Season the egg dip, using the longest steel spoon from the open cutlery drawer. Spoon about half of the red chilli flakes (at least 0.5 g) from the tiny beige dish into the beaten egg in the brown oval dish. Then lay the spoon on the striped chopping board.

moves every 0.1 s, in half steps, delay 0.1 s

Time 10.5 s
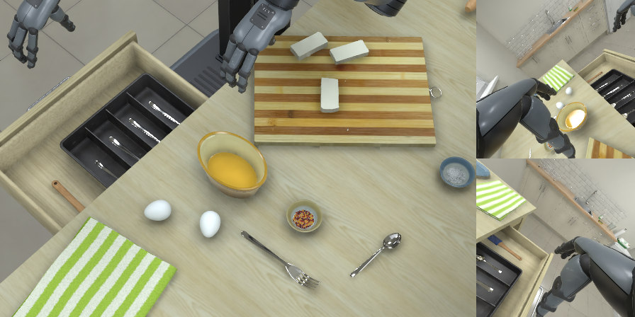C560 R400814504500600500433500426096t517487622i529606624m506607625r482607621e378780602 L504787474500600500568500573096t517513622i529394623m506393625r482393621e576800527

hold
R484500523500502500500
R461498556500504500500
R443498578500506500500
R440498585500508500500
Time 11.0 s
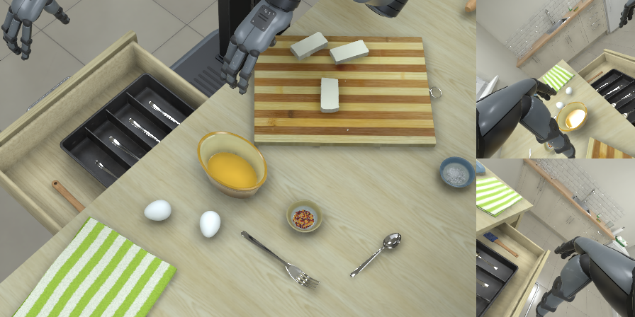C560 R393814513500600500431500428096t517487622i529606623m506607625r482607621e372780612 L504788473500600500568500573096t517513622i529394623m506393625r482393621e576800527

R441498584501508498500
R442498582501506498500
R442498582503506500500
R442498582502508501500
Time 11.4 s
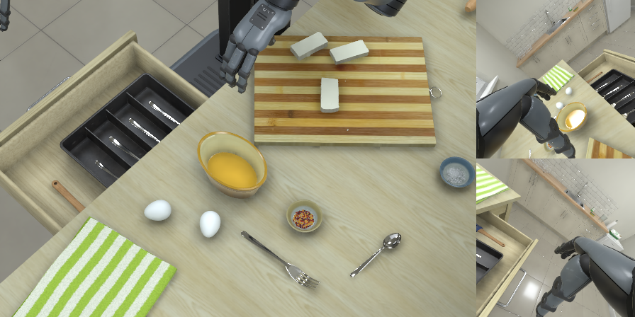C560 R380814532500600500427500432096t517487622i529606623m506607625r482607621e366779632 L504788473500600500568500573096t517513622i529394623m506393625r482393621e576800527

R442498582500508500500
R441496581501506498500
R441498581503506500500
R442498582500506500500
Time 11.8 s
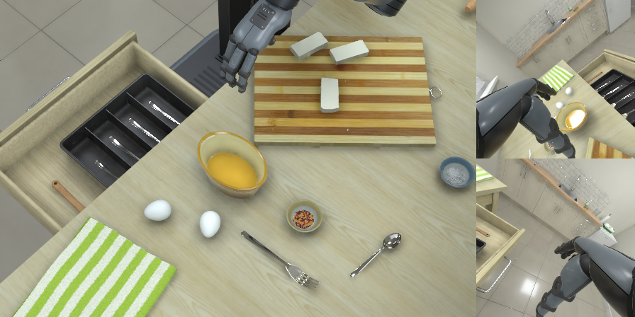C560 R367813550500600500423500436096t517487622i529606623m506607625r482607621e365777652 L503787474500600500568500573096t517513622i529394623m506393625r482393621e576800527

R444498580500508500500
R444498580501508498500
R444498580501506498500
R441498581500506500500
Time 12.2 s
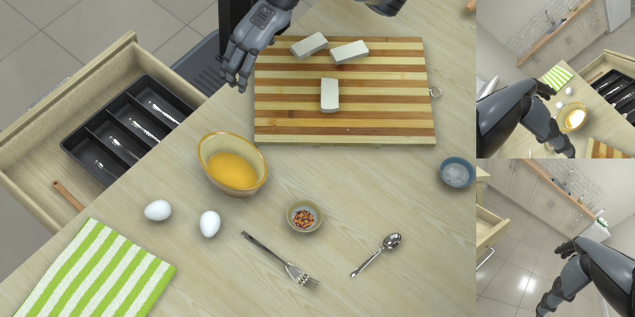C560 R355813568500600500420500440096t517487622i529606623m506607625r482607621e371773672 L503788474500600500568500573096t517513622i529394623m506393625r482393621e576800527

R457496558500506500500
R482498526
hold
hold
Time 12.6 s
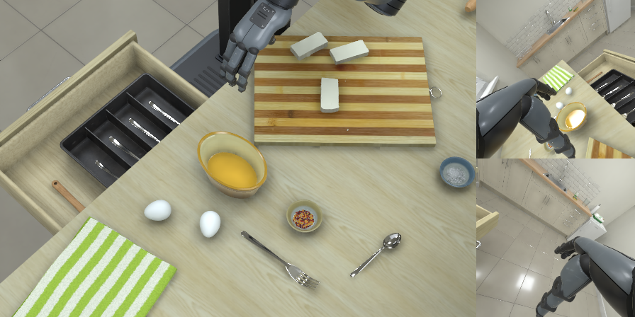C560 R349813576500600500419500442096t517487622i529606623m506607625r482607621e376769680 L503787474500600500568500573096t517513622i529394623m506393625r482393621e576800527

hold
hold
hold
L498498499
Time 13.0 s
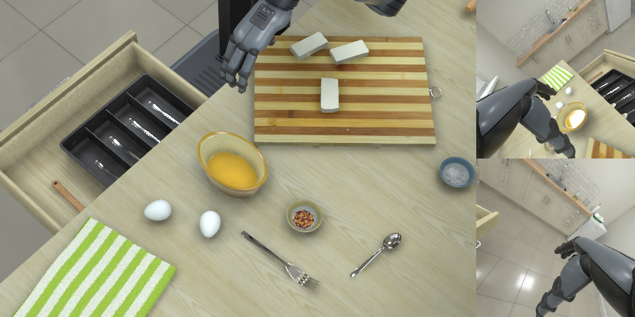C560 R349813576500600500419500442096t517487622i529606623m506607625r482607621e375769679 L504787474500600500568500573096t517513622i529394623m506393625r482393621e576800527

L494500495498500503500
L485500490493502505500
L478498485489502507500
L471496482487504510500e491514493
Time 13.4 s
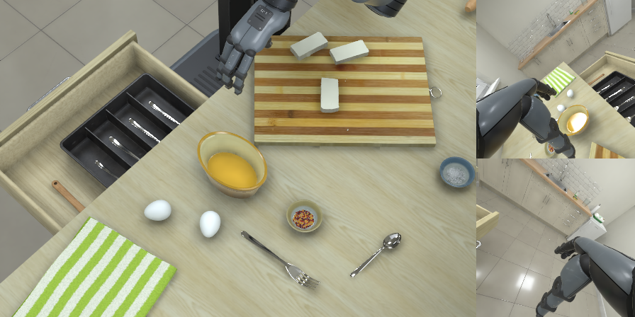C560 R349813575500600500419500442096t517487622i529606623m506607625r482607621e375769679 L500787471497600496569505572096t517513622i529394623m506393625r482393621e576800527

L463494479484504513500e487520490
L456492475480506515500e486516489
L447490473476508517500e485520490
L440484475472510519500e483520489
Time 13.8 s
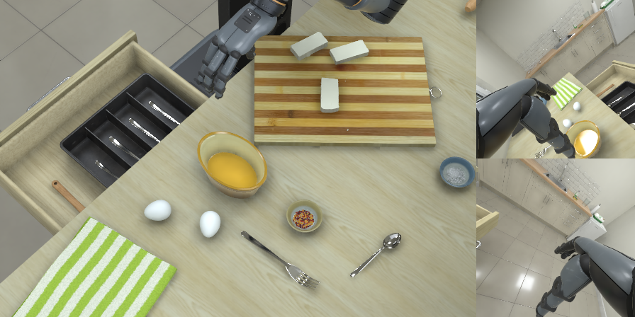C560 R349813575500600500419500442096t517487622i529606623m506607625r482607621e375769679 L490785466485597482571523567096t517513622i529394623m506393625r482393621e573804524

L432478479469512519500e478522485
L423472485465514521500e475524483
L412462491460518524500e471526482
L406456502458522528500e468526482
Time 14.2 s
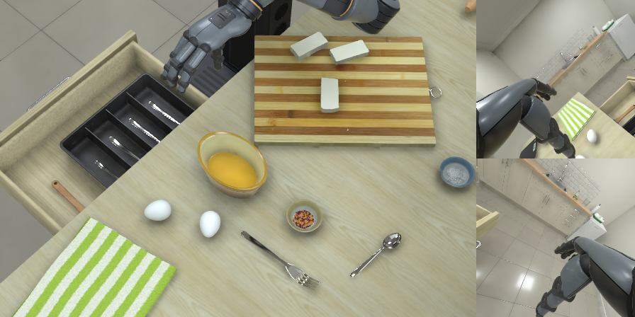C560 R349813575500600500419500442096t517487622i529606623m506607625r482607621e375770679 L476780462470588464572546553096t517513622i529394623m506393625r482393621e569807521

L399448517455524528500e462528480
L395440536449528529500e456528478
L390434558445534530500e456524478
L389436578442538528500
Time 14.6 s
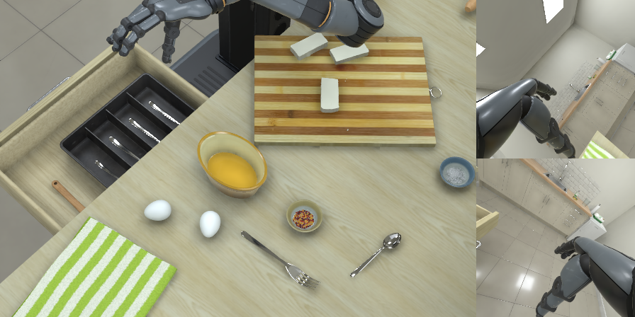C560 R349813575500600500419500442096t517487622i529606623m506607625r482607621e375769679 L449765468442559444565575512096t517513622i529394623m506393625r482393621e559813515

L391450585441536519500
L396480573440530508500e454498474
L404514546439522493500e466484475
L410542526440514483500e470478476
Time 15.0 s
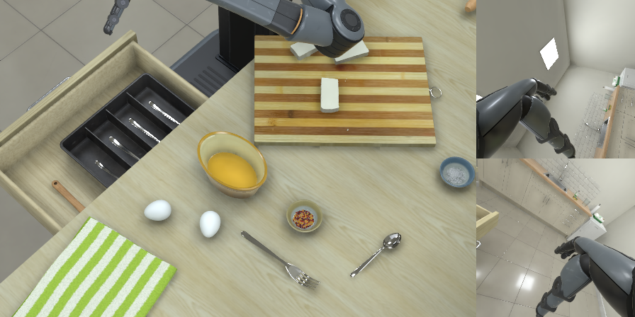C560 R349813576500600500419500442096t517487622i529606623m506607625r482607621e375769679 L426759483426529439558573464096t517513622i529394623m506393625r482393621e549813510

L416558515438510479500e473472479
L422570515435510476500e479470481
L429578515433512475500e481466482
L438584514430514475500e482462483
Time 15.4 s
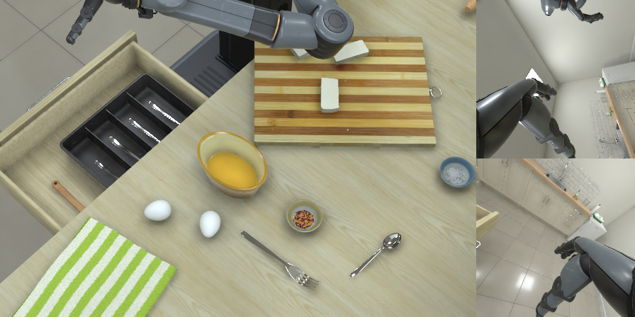C560 R349813575500600500419500442096t517487622i529606623m506607625r482607621e375769679 L409772487424510435563536432096t517513622i529394623m506393625r482393621e543807505

L447590512429516474500
L457598509429518474500
L463588511418524478500
L464550525393536489500
